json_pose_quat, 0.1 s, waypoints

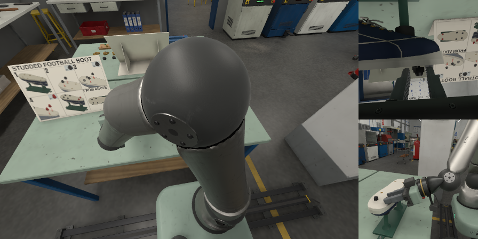R 446 336 181, 91 14 -40, -15 99 0, 27. Camera 6 138 632, 60 -10 -79, -16 -99 0
{"arm": {"position": [0.446, 0.336, 0.181], "rotation": [0.547, -0.065, 0.834, 0.040], "gripper": 0.027}}

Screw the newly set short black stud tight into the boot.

{"arm": {"position": [0.446, 0.336, 0.187], "rotation": [0.399, -0.088, 0.913, 0.022]}}
